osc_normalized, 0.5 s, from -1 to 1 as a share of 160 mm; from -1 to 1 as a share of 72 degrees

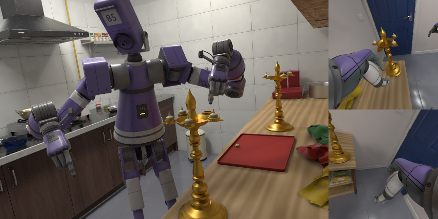R 381 -331 193, 0 26 -97, 100 0 0, 52, tips 15 1 125, 15 93 126, 6 43 74, -10 40 66. L 396 190 337, -10 -26 -96, -90 43 -2, 17, tips 15 -24 125, 16 -69 126, 6 -43 74, -10 -40 66. Base. Camera 1231 -257 505, -94 29 -19, 32 94 -12

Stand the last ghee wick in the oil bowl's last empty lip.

[0.000, 0.000, 0.000, 0.000, 0.000, 0.000, -0.09, 0.000, 0.000, 0.000, 0.000, 0.000, 0.000, 0.000, 0.000, 0.000, 0.000, 0.000, 0.000, -0.337, 0.582, -0.444, 0.029, -0.014, 0.117, 0.63, 0.000, 0.000, 0.000, 0.000, -0.009, 0.000, 0.000, 0.000, 0.000, 0.000, 0.000, 0.000, 0.000, 0.000, 0.000]
